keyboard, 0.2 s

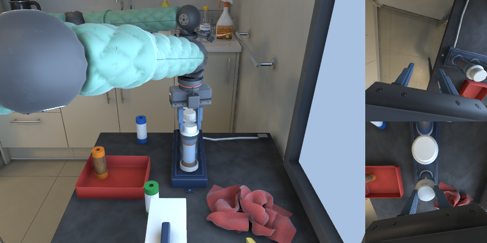R 22 448 788, 0 100 0, 98 0 20, 41. L 21 414 1139, 0 100 0, 0 0 -100, 60. Camera 1416, 0 48 88, 100 0 0

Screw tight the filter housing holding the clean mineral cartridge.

R> r1 e3 z15
